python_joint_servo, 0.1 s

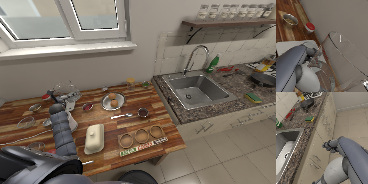R joints -46 39 71 130 71 -64 76, 351 -512 313, 67 47 -58, 46 -87 -18, 96, tips 15 -12 123, 21 106 124, 4 106 125, -13 107 122, -28 104 102. L joints 4 17 49 94 10 -42 86, 468 685 158, 93 12 -34, 20 -96 21, 96, tips 14 13 122, 21 -109 123, 3 -105 125, -13 -102 122, -28 -101 104. Torso joints 822. Base. Head 16 44. Camera 130 23 677, 69 20 -69, 28 -96 0
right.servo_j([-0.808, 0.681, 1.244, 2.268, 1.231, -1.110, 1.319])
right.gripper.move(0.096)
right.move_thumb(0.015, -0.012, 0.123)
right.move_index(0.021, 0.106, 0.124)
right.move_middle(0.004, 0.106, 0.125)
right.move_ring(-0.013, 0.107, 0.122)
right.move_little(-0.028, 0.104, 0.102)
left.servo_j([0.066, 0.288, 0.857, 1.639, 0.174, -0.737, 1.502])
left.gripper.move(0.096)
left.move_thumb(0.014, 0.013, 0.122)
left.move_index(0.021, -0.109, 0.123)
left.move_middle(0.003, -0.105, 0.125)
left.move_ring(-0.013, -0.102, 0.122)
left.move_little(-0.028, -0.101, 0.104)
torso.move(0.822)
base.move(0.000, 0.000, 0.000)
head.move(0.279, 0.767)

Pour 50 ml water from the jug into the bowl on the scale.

right.servo_j([-0.809, 0.681, 1.247, 2.268, 1.234, -1.112, 1.318])
left.servo_j([0.074, 0.317, 0.867, 1.630, 0.255, -0.864, 1.551])
left.gripper.move(0.090)
left.move_thumb(0.018, -0.035, 0.125)
left.move_index(0.019, -0.080, 0.128)
left.move_middle(0.004, -0.092, 0.126)
